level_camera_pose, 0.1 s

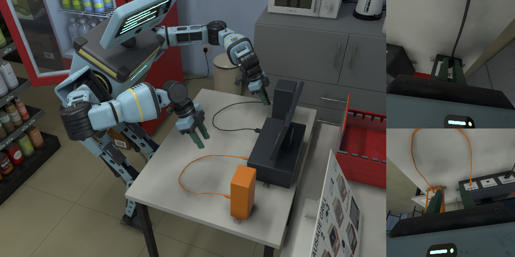R -16 810 905, 41 90 -17, 39 0 92, 42. L 269 920 1272, 39 90 -17, 40 0 92, 12. Base. Camera 979, -4 64 77, 100 6 0
R496703476541590483539500592042 L567730568539590483540500592012 B500500500

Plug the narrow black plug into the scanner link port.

L568731568539590483541500591000
